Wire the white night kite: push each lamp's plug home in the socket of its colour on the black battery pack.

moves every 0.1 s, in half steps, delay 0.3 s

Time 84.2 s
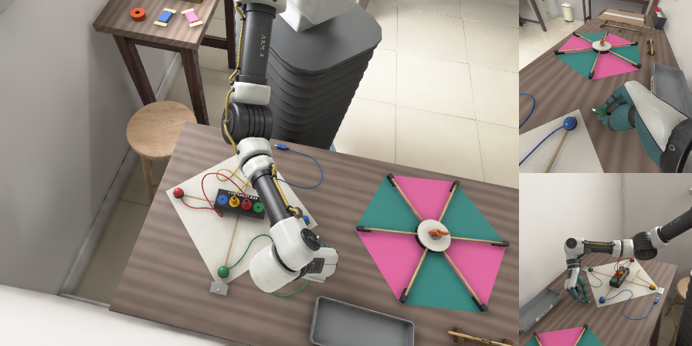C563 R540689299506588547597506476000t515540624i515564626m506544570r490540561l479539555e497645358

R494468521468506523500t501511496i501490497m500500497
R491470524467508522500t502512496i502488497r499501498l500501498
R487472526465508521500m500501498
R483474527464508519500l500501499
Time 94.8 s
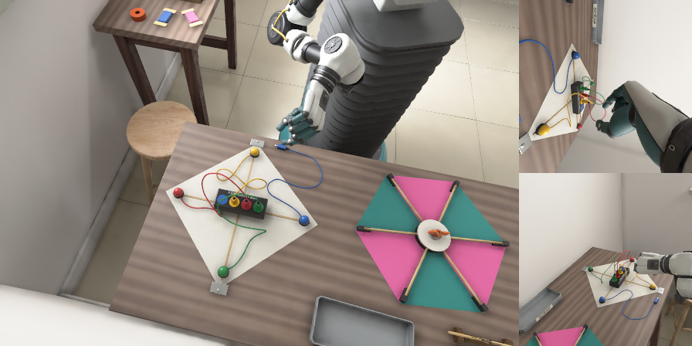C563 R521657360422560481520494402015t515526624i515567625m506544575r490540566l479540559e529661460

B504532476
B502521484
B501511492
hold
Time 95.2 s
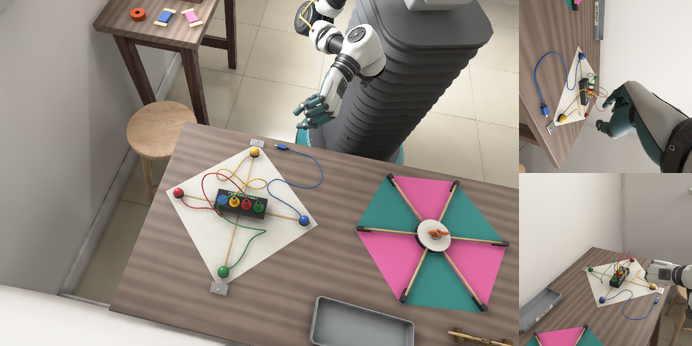C563 R531657372420560490508494401015t515526624i515567625m506544575r490540566l479540559e549661470

hold
hold
hold
hold
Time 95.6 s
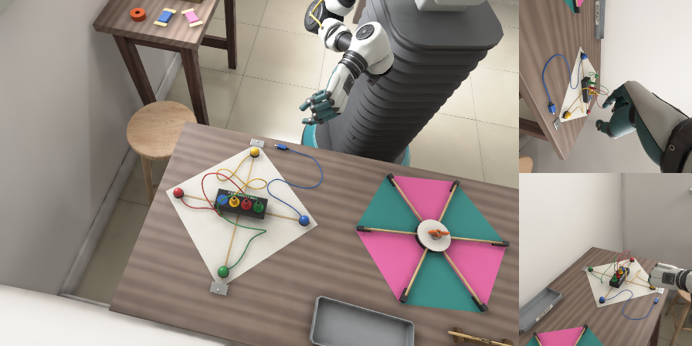C563 R534657374420560492505494400015t515526624i515567625m506544575r490540566l479540559e556661472

hold
hold
hold
R498506499501504498500
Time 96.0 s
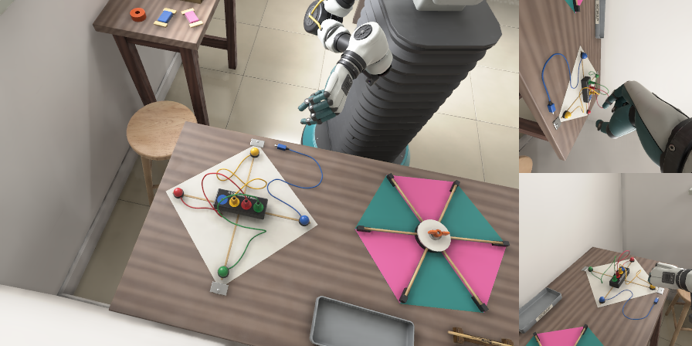C563 R533657374420560492506494400015t515526624i515567625m506544575r490540566l479540559e556661472

R497516497500508497500
R489538494502516494500
R482558493503522490500
R475574490504528488500
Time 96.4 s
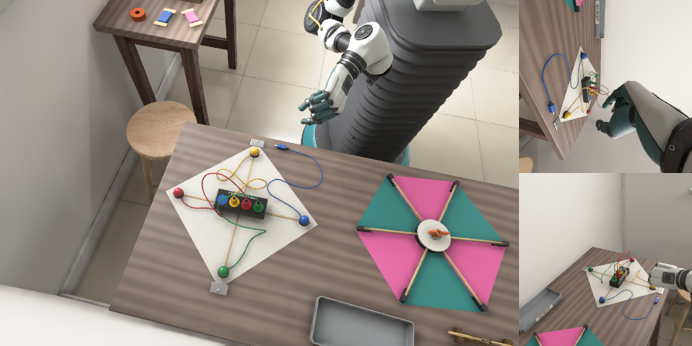C563 R533657374420560492505494400015t515526624i515567625m506544575r490540566l479540559e556661472

R473580491503530487500
R475580490503532487500
R478576492504530488500
R482568493503524490500
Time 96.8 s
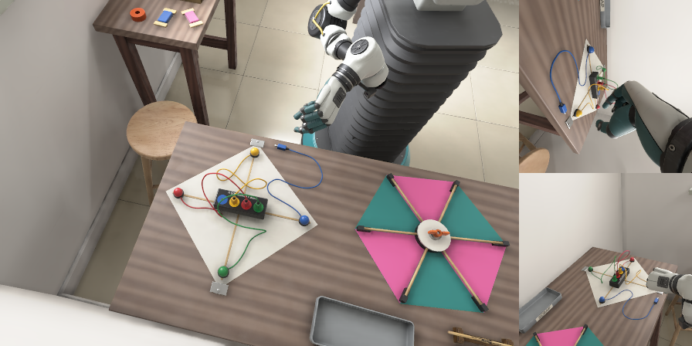C563 R530667374424564504492496400015t515526624i515567625m506544575r490540566l479540559e560663469

R490556497502514494500
R496534499500508497500
R500518500
hold
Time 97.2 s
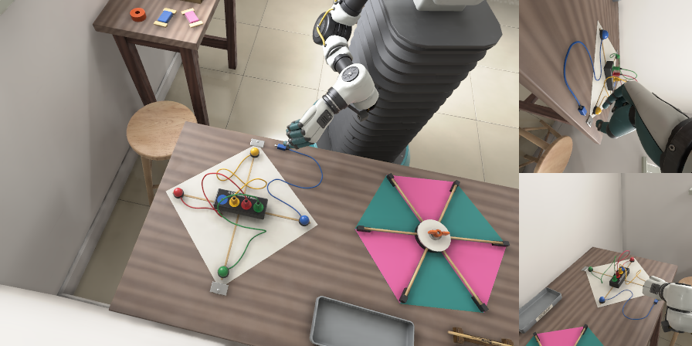C563 R526682373431570519473500404015t515526624i515567625m506544575r490540566l479540559e563665464

hold
hold
hold
hold
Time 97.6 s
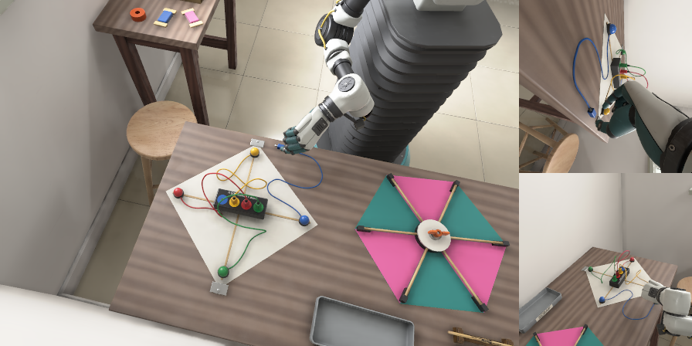C563 R525688373433571522469500405015t515526624i515567625m506544575r490540566l479540559e565666463

hold
R500496503
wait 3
R503504500t501501500i500499500
R504512501500498500500t501506499i501495499m500500499
R503518503t500501500i499500500
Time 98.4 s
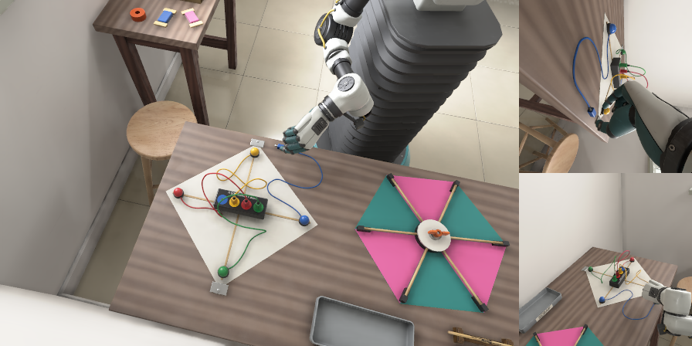C563 R525688373433571522469500405015t515526624i515567625m506544575r490540566l479540559e564666463

R503516503t500505499i500496499
R502516501t499499500i499501500
R503516500t500503500i500496500
R500512500
